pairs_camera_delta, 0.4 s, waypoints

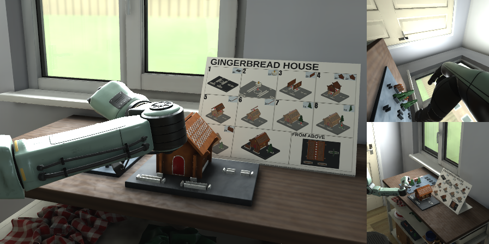R -166 -3 819, -15 27 95, -70 -71 9, 54, tips 20 5 149, 19 103 150, 8 53 90, -13 49 80. Base. Camera 351, 2 -96 -26

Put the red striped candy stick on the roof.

position x=-36 y=-31 z=+89 rotation rx=-15.5 ry=-4.6 rz=-7.5 grip=-24 thumb thumb_x=+2 thumb_y=+17 thumb_z=-18 index index_x=+3 index_y=-17 index_z=-19 middle middle_x=+0 middle_y=+0 middle_z=+0 ring ring_x=+0 ring_y=+0 ring_z=-1 | base forward=+0 left=+0 turn_left=+0.0
